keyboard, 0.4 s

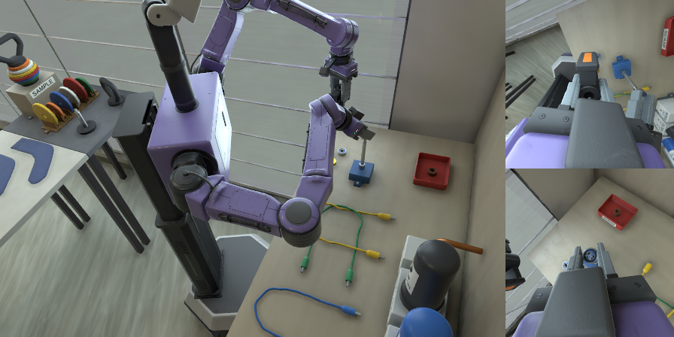R 239 779 849, 64 71 30, 42 0 -91, 29. L 182 732 995, 0 100 0, 60 0 -80, 35. Base. Camera 1838, -10 72 69, 99 14 0

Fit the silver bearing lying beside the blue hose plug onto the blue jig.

R> f37 x18 L> x25
